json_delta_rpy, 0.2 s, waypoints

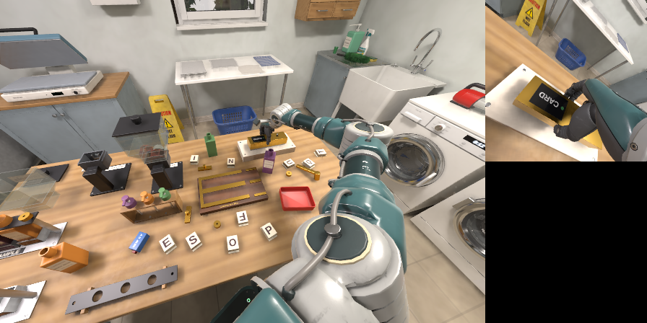R 543 -597 83, -3 0 -100, 90 -44 -3, 52, tips 15 12 124, 23 79 125, 6 79 125, -10 40 63, -21 39 57. Base. Head -41 47. Camera 113 -60 635, 51 -45 -73, -66 -75 0

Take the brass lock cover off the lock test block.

{"arm": {"position": {"x": -0.9, "y": -0.9, "z": 38.8}, "rotation": {"roll": 0.1, "pitch": 0.1, "yaw": -0.5}, "grip": 0.39, "thumb": {"thumb_x": 3.2, "thumb_y": 33.6, "thumb_z": -8.1}, "index": {"index_x": -1.1, "index_y": -16.4, "index_z": -2.9}, "middle": {"middle_x": 0.0, "middle_y": -19.0, "middle_z": -5.0}, "ring": {"ring_x": 0.0, "ring_y": 0.1, "ring_z": -2.4}, "little": {"little_x": 0.6, "little_y": 1.0, "little_z": -2.2}}, "base": {"forward": 0.0, "left": 0.1, "turn_left": 0.0}}
